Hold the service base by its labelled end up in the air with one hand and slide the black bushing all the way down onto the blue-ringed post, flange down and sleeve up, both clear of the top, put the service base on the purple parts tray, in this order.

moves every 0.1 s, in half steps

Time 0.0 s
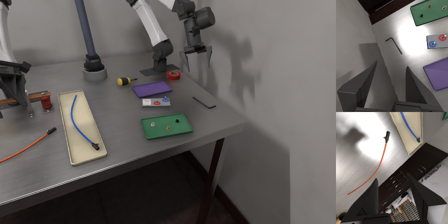C535 R404580359541575448589454504075 L533582439521583448406533513075

hold
R507502505502494504500 L497502495504508496500
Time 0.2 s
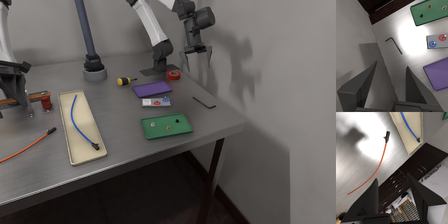C535 R404580359541575448589454504075 L533582439521583448406533514075

R519504515502486508500 L493504486512522492500
R537502529503474514500 L488502472517538485500
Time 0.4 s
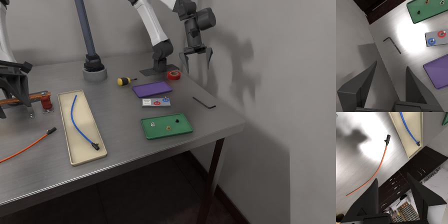C535 R406581361542577451590456509075 L532583438519585450409534523075

R553496540500464518500 L488498461521550479500
R563496547499458521500 L483496457522558476500
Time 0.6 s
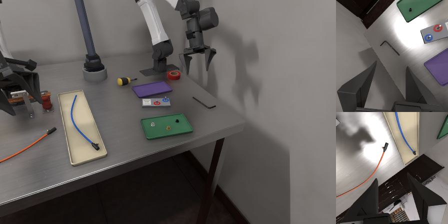C535 R412581365544579457590462520075 L530583434516586453418538542075

R566498552500454522500 L482498455523562475500
R567500554501452524500 L481500456524562477500
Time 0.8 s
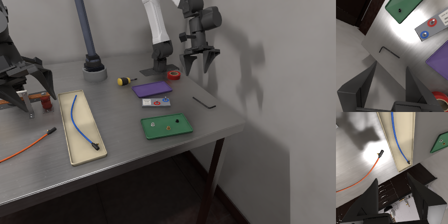C535 R417581369544581462589466531075 L529583431514588455428541556075

R567498554501452524500 L481502458522562478500
R566498557501452524500 L481502458522564478500
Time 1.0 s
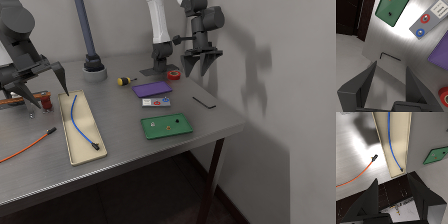C535 R426581376543586471584474548075 L526583425512591459449541576075

R566500557500450522500 L480502459522564478500
R570500557495450516500 L481502456518566478500
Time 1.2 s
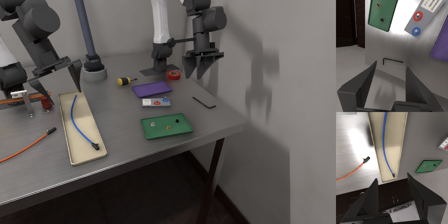C535 R433581381542588478576479561075 L524584421510592463470538587075

R575498552491450509500 L481502456514566479500
R577496551488450504500 L481502456514566478500
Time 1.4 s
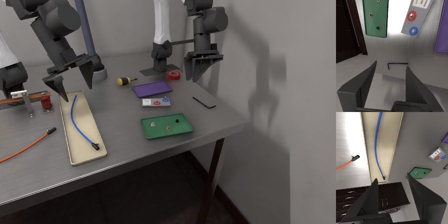C535 R440581387543589483565483574075 L522584417508593464493536593075

R578496549487452500500 L481502456512566479500
R578496553486452494500 L481502456510566479500
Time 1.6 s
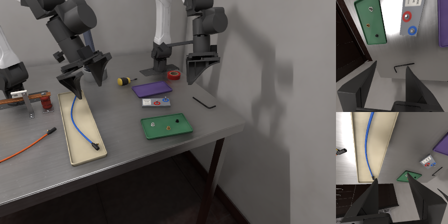C535 R447581392545588486553486584075 L520584412507594465517533593075

R581496556487450487500 L482502455507566479500
R581498556485450483500 L481504456506566477500
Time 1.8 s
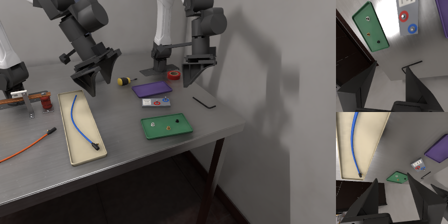C535 R454581397551585491538488592075 L519584408506594465539530587075

R581502556484450481500 L481506456506566477500
R575514557485452483500 L481510453506566477500
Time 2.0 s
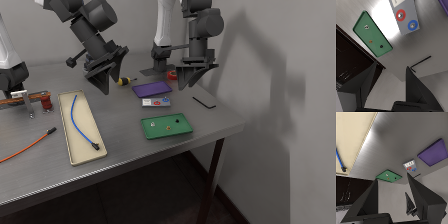C535 R461582402557582495522491597075 L517585403505594465560525576075

R565530555487454487500 L484518450505568478500
R561536550490460489500 L483524453506566477500
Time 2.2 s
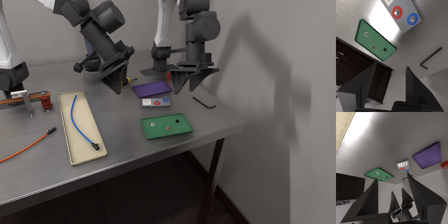C535 R467584407561579499507495600075 L515586399504594465577519561075

R555532544491466491500 L483530453508566476500
R545528536494472492500 L481530453507564479500
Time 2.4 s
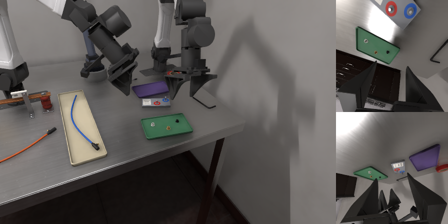C535 R472587411563578503497498600075 L513589394504594466590512542075

R534518528496478496500 L482528460508560480500
R525510519498486496500 L487522469507550483500
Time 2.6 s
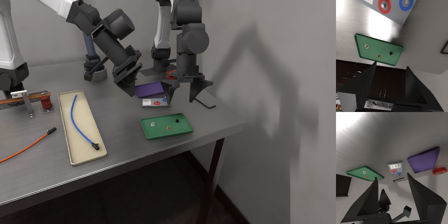C535 R474589413563577506492500600075 L511591391503594467597505525075

L488518477506536486500
L494514487505522491500
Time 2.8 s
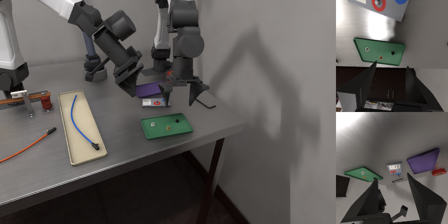C535 R474590413563577506491499600075 L510593389503595468599502514075

R512496505500496496500
hold
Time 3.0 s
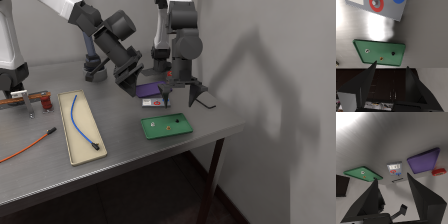C535 R475589413564577506491500600075 L510593389503595468599501512075

hold
hold
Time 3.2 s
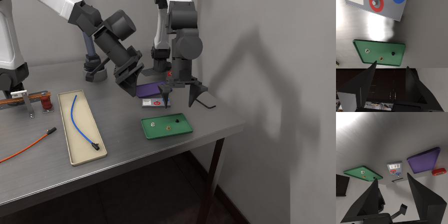C535 R475589413564577506491500600075 L510593389503595468599501512075

hold
hold
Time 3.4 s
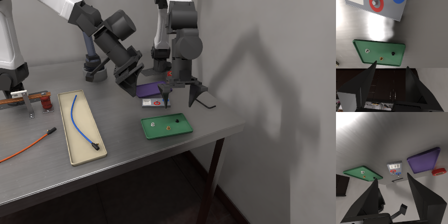C535 R475589413564577506491500600075 L510593389503595468599501512075

R522510509501500497491 L501528497503502501486
R538524513502504495500 L504550498503502501472
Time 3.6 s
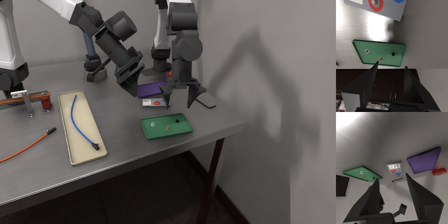C535 R476591413564576506491500600066 L511595388503595468599501512055

R551534517504506494500 L502566499501502502500
R554538520505506493500 L501566502502500504487
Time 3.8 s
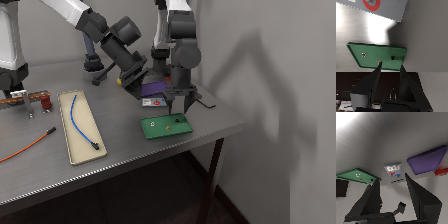C535 R480595415565576506493498600066 L511600388502595468599502512036

R541550515 L502554504
R521558510501502497500 L504542503503500501486
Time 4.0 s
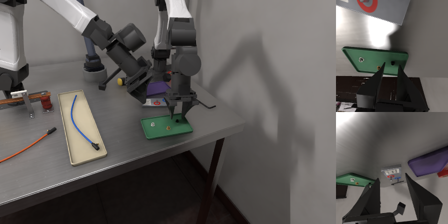C535 R484599416567574506494497600066 L511604388502595468599502512023

R507552505500502500500 L502530504
R500542504 L502526504
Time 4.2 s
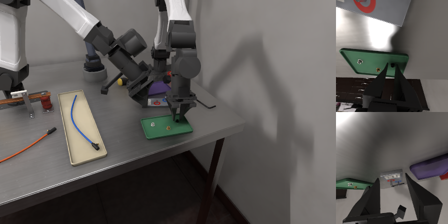C535 R485603416567574506494497600066 L511605388502595468599502512020

R497534504
R495528503
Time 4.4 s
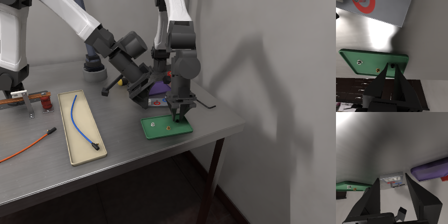C535 R485604417567574506494497600066 L511606388502595468599502512020

hold
R494522501
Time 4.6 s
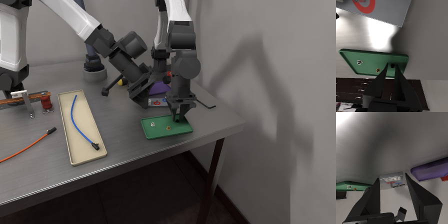C535 R485604417567574506494497600066 L511606388502595468599502512020

hold
hold
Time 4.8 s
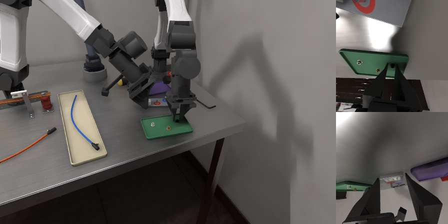C535 R485604417567574506494497600066 L511606388502595468599502512020

hold
hold
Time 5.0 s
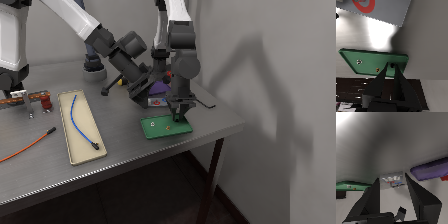C535 R485604417567574506494497600066 L511606388502595468599502512020

hold
R494524501499502503460 L502516504503500501487
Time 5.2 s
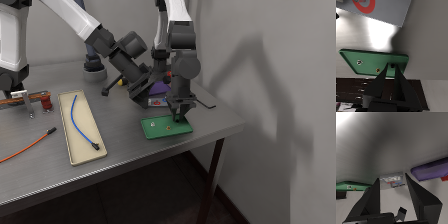C535 R485604417567574506494497600065 L511606388502595468599502512020

R494524501499502503460
R493522499500502504460
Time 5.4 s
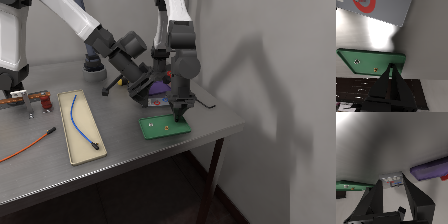C535 R485604417568573506495497600051 L511606388502595468599502512008

R491524500500500504490
R498502501498500501490 L502496504
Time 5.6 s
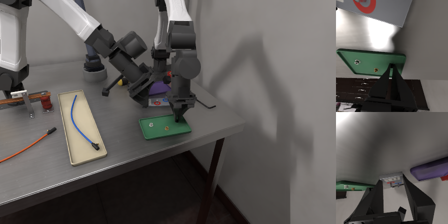C535 R485604417568573506494497600051 L511606388502595468599502512008

R511462499499500494490 L502456499498502501497
R516432496498500492500 L504418507496502500500
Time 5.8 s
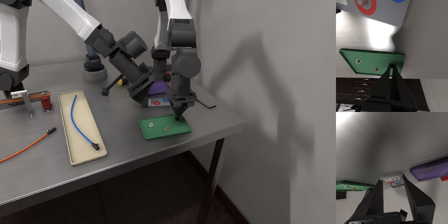C535 R485603416567574506495497600051 L511603389502595469599502512008

R519412497 L507388519
R524398495499498485500 L509386545494502501500
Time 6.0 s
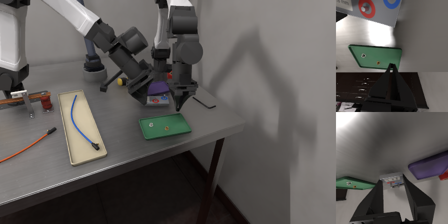C535 R484599416565576506495497600051 L511593392502595469599502512008

R528392493 L509402572496504502500
R529398490 L509420591498506501500
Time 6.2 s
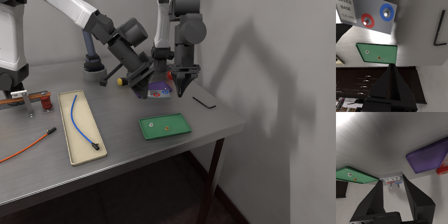C535 R485592416567574506494497600051 L513584398501594467599502510008

R527412487 L509434605501506502500
R524428486 L498446599503506501500
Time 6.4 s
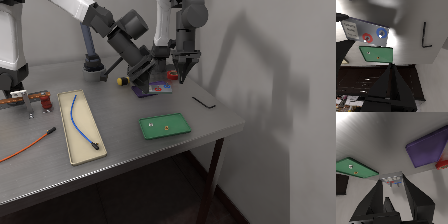C535 R486588415567574506494497600051 L514578408501594466600502509008

R521438488 L477460585504504500500
R519444493498498487500 L462478559
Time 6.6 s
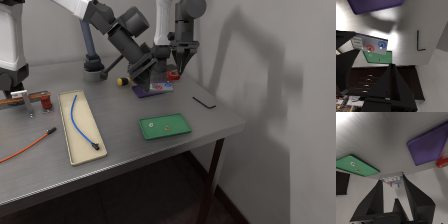C535 R486586414567574506494497600051 L511574414501594467600502508008

R520448495 L459494529500500500500
R518452496 L467502510497500499500
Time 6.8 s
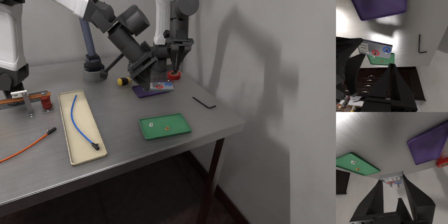C535 R487585413567574506494498600051 L507574416501594467600502507008

L482502504
R517464498501500488500
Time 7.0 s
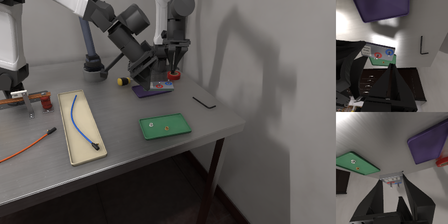C535 R487584413567574506494498600051 L506575416500594467600502507008

R515472499500500491500
R515476499
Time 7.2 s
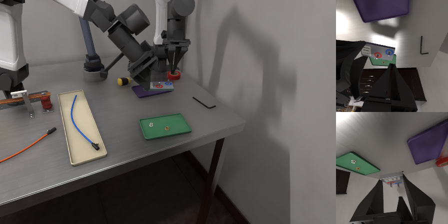C535 R487585413567574506494498600051 L506575416500594467600502507008

hold
hold
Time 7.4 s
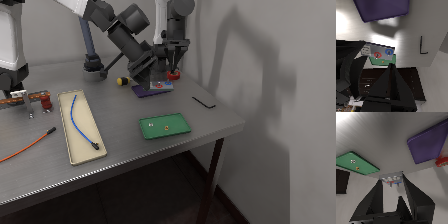C535 R487585413567574506494498600051 L506575416500594467600502507008

hold
L492516502502500499500
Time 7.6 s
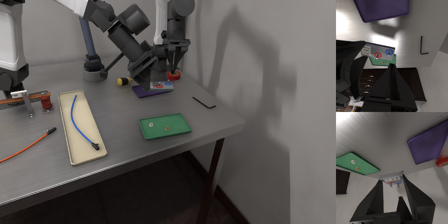C535 R487585413567574506494498600051 L506575416500594467600502507008

L485534501506498499500
L485538501
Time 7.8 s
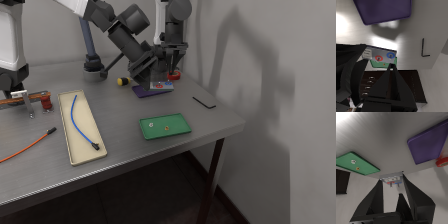C535 R487585413567574506494498600051 L504578417500595469600502507008

L491532500504498498500
L496526500
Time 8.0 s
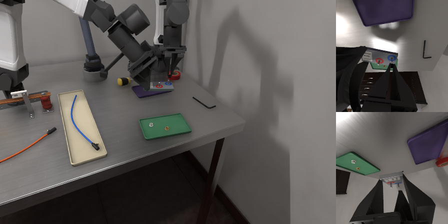C535 R487585413567574506494498600051 L504580417500595469600502508008

L497520499
hold
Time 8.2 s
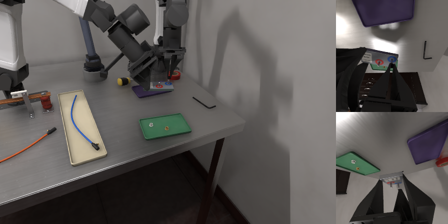C535 R487585413567574506494498600051 L503581417500595469600502508008

hold
L499504498
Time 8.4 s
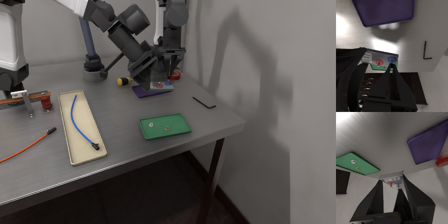C535 R487585413567574506494498600051 L503581417500595469600502507008

L499500498499500498500
L500498500
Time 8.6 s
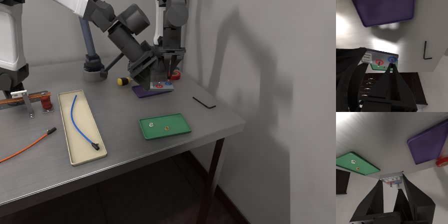C535 R487585413567574506494498600051 L503581417500595469600502507008

hold
hold
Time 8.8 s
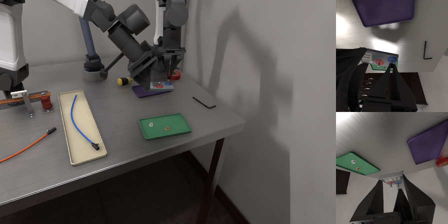C535 R487585413567574506494498600051 L503581417500595469600502507008

R515476499497498490500 L499498498500498500500
R516476496 L497500499500496500500
